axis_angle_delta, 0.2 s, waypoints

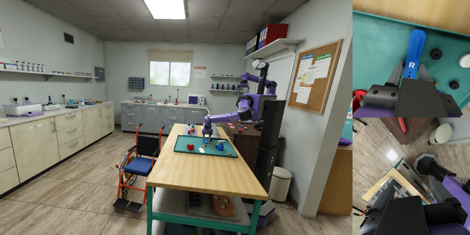R 361 -200 461, 0 0 -100, -94 -35 0, 94. L 208 518 17, 1 0 -100, -64 -77 0, 44. Base. Camera -721 1503 523, 81 -55 -22, -55 -83 5

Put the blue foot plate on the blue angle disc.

right position: 0.0 0.0 0.0
left position: 0.0 0.0 0.2; rotation: -0.02 0.02 -1.00 0.9; gripper: 0.0
base: 0.0 0.0 0.0
